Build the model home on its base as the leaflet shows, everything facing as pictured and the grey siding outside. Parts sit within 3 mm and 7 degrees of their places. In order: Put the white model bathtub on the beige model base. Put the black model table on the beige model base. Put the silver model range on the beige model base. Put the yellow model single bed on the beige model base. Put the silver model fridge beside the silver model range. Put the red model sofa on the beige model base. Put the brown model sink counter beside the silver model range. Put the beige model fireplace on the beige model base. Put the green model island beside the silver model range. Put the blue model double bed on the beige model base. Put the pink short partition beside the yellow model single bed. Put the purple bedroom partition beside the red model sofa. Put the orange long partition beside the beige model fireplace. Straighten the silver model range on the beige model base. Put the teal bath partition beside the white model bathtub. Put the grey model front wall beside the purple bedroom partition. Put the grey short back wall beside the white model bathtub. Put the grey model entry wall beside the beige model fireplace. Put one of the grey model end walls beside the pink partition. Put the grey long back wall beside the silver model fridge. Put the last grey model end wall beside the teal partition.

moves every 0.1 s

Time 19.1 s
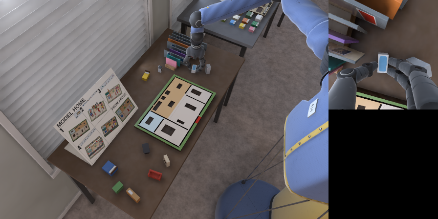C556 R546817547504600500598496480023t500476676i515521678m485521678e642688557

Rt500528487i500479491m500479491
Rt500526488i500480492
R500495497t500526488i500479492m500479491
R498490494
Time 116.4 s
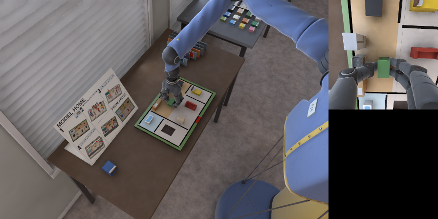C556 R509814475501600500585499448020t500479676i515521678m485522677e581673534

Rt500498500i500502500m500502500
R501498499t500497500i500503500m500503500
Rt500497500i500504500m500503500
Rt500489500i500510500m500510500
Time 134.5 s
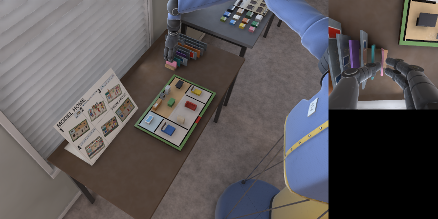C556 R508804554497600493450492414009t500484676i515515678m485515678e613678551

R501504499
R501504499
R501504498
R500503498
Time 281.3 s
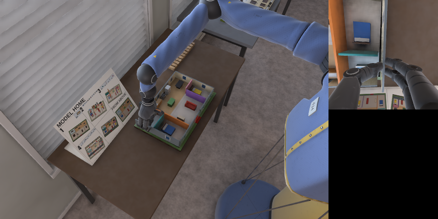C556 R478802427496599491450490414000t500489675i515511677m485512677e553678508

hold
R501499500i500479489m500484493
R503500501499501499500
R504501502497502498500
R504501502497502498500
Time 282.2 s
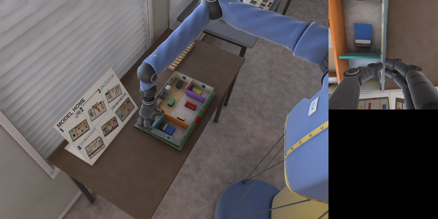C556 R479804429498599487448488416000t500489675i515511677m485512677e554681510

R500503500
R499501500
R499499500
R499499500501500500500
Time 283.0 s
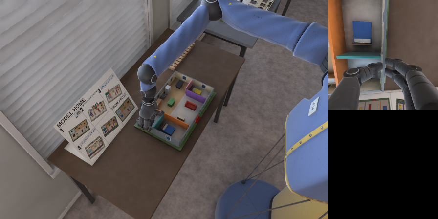C556 R479806429497599488448488416000t500489675i515511677m485512677e555682510

R501501498
R501501498501500501500m500485494
R501501498
hold
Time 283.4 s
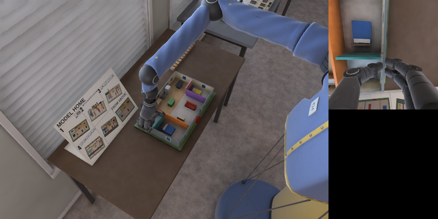C556 R479806429495599489448488416000t500489675i515511677m485512677e555682510

hold
R501499499
hold
hold
hold
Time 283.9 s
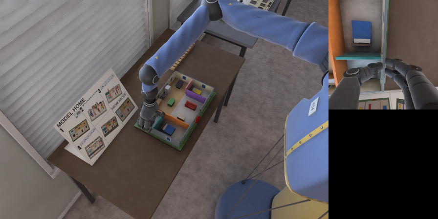C556 R479806429495599489448488416000t500489675i515511677m485512677e555682510

R501498499
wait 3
Rt500517492i500484493m500489497
Rt500505498i500495498m500497499
Rt500499500i500501500m500501500
Rt500498500i500502500m500502500
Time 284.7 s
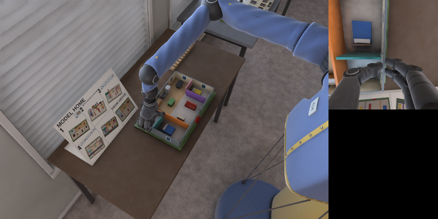C556 R479806429495599489448488416002t500488675i515512677m485513678e555682510

Rt500497500i500503500m500503500
Rt500496500i500504500m500504500
Rt500485500i500514500m500513500
Rt500479501i500520500m500519500
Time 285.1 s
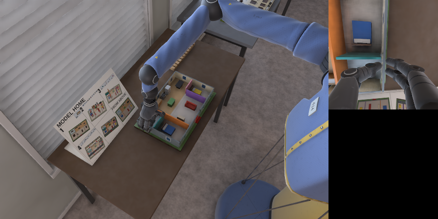C556 R479806429495599489448488416014t500482675i515518677m485518678e555682510

Rt500482501m500517500
Rt500489501i500511501
hold
hold
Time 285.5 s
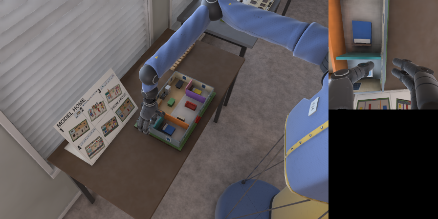C556 R479806429495599489448488416049t500464677i515535678m485535678e555682510

Ri500501500
hold
R501498499
R501493499
R500487499
R500478499
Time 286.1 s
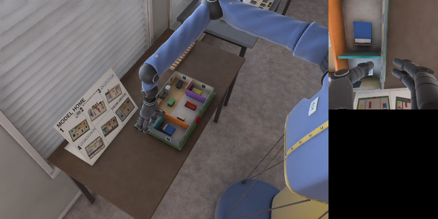C556 R479804429495599489448488416049t500464677i515535678m485535678e555681511

R501469500
R501458503501500499500e503477504
R500450507e503470505
R499447514502500499500e506469507
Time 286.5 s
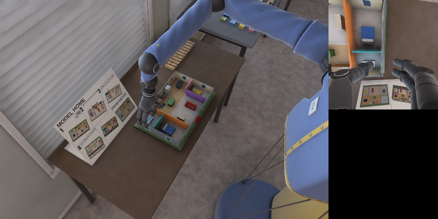C556 R479786431495599489448488415049t500464677i515536678m485535678e557670513

R499451523503500498500e507467506
R499464534504500497500e505457501
R498478542505500497500e505454499
R498488541505500497500e504469499
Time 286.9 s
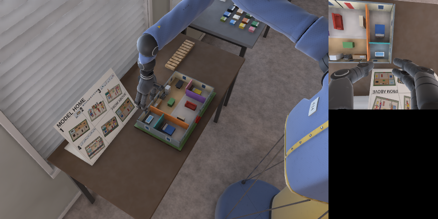C556 R478771446498600495448494415049t500464677i515536678m485535678e560652515

R499496535504500497500e503489501
R500499525503500498500e502497501
R500499516503500499500
R501498507
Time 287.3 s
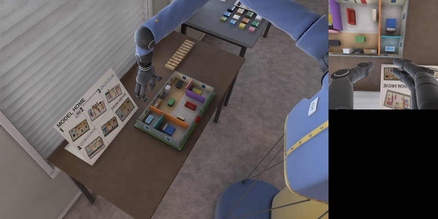C556 R477770458501600499448500415050t500464677i515536678m485535678e562648516

R501498501
hold
R501499499
hold
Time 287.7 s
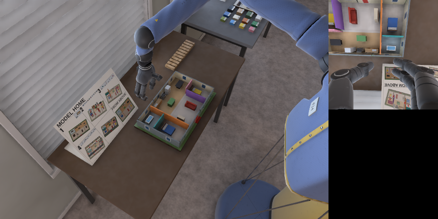C556 R477770459501600500448500415050t500464677i515536678m485535678e562648516

hold
hold
hold
hold
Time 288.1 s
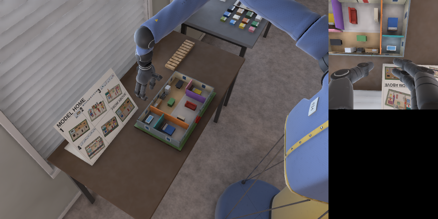C556 R477770459501600500448500415050t500464677i515536678m485535678e562648516

hold
hold
hold
hold
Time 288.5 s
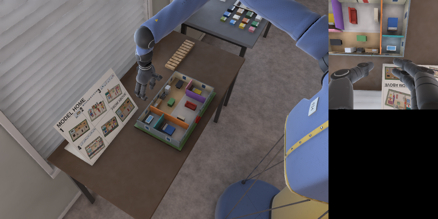C556 R477770459501600500448500415050t500464677i515536678m485535678e562648516

done
